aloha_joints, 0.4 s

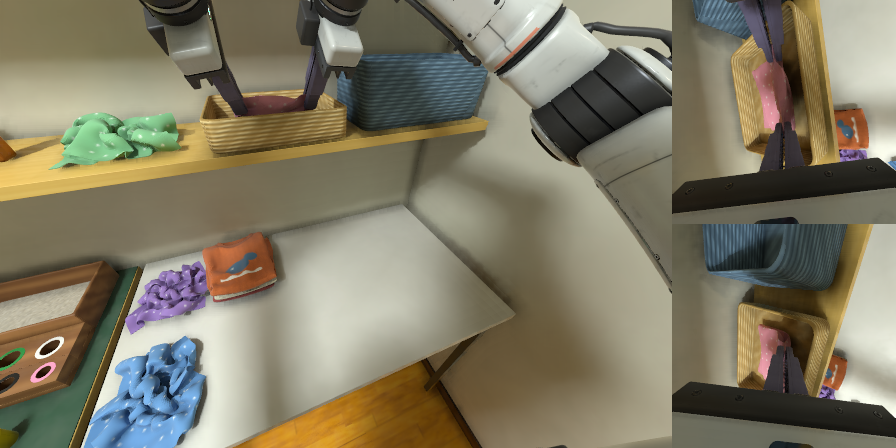R joints 107 18 -68 69 -107 88 129, 654 -70 1280, 62 19 -76, -76 -11 -64, 4. L joints 113 18 -77 74 -105 88 -30, 636 64 1281, 66 -9 -75, -76 -11 -65, 4. Torso joints 399. Base. Head -12 40. Camera 153 -18 1377, 75 -16 -64, -21 -98 0
[1.973, 0.316, -1.343, 1.297, -1.838, 1.531, -0.520, 0.03, 1.875, 0.317, -1.189, 1.198, -1.862, 1.530, 2.253, 0.03, 0.399, 0.000, 0.000, 0.000, -0.208, 0.700]

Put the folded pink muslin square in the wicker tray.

[1.972, 0.318, -1.342, 1.298, -1.837, 1.529, -0.526, 0.12, 1.875, 0.317, -1.189, 1.198, -1.862, 1.530, 2.253, 0.12, 0.399, 0.000, 0.000, 0.000, -0.208, 0.699]
